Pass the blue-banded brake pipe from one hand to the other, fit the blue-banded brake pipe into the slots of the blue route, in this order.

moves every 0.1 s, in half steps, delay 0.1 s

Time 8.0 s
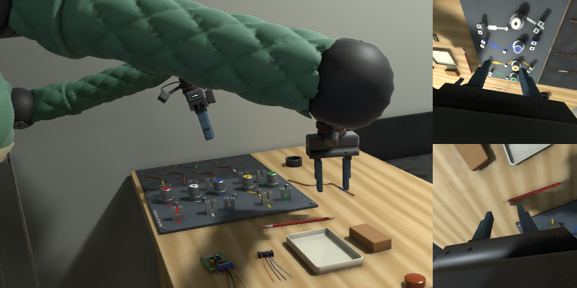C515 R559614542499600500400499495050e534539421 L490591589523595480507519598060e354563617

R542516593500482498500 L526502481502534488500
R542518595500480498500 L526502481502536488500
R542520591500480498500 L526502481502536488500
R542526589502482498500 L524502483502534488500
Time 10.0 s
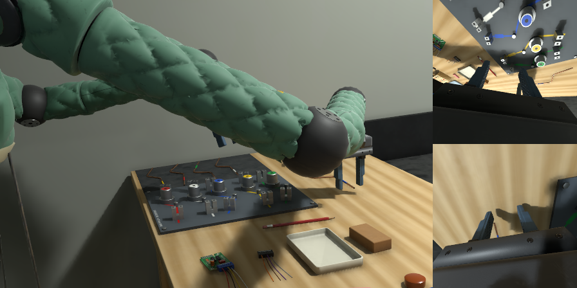C515 R577626576500600499405500470050e531561458 L501593582526592470554512584060e362561614

R517496556500510500500
R521498560500510500500
R515504548500508500500
R509512528500506498500
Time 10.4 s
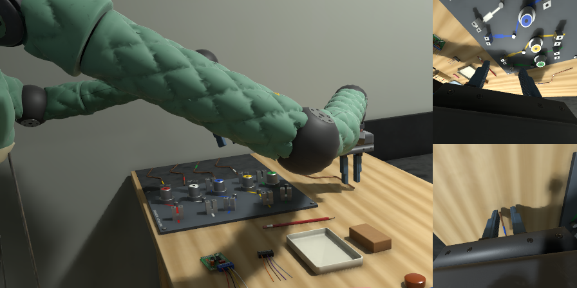C515 R581626588499600500403499476024e529563472 L501593582526592470554512584060e362561614

R502520510
R500522500
R498516498
R498510500
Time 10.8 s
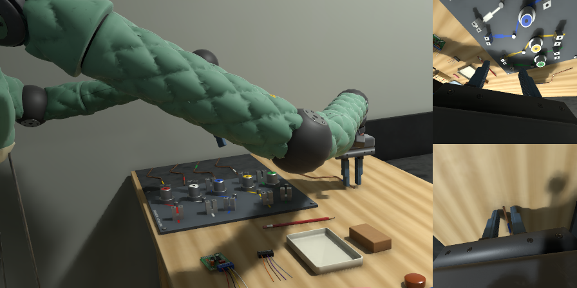C515 R582631590500600500402500478024e527565475 L501593582526592470553512584060e362561614

hold
hold
R496498500502500500476
hold
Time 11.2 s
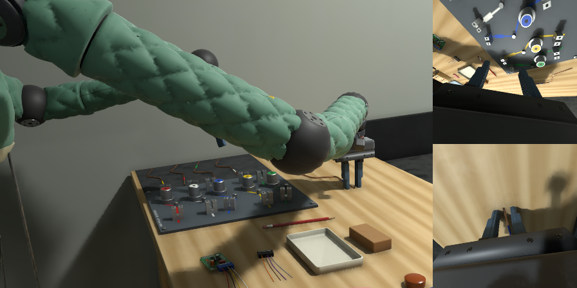C515 R582632590500600500402500478024e527565475 L501593582526592470553512584060e362561614

hold
hold
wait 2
R496500498500500500500
hold
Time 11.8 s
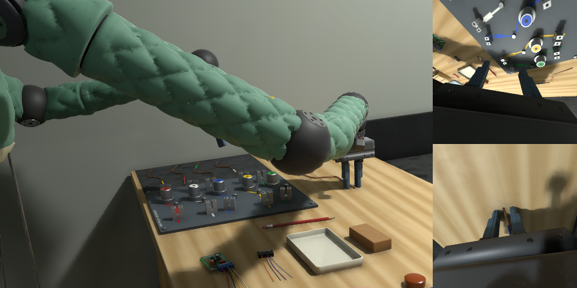C515 R582632590500600501402500478004e527565475 L501593582526592470553512584060e362561614

hold
hold
R496482498 L500498496500508496500
R492460496 L502498494500518494500e514492496
R478430487 L504498492498528492500
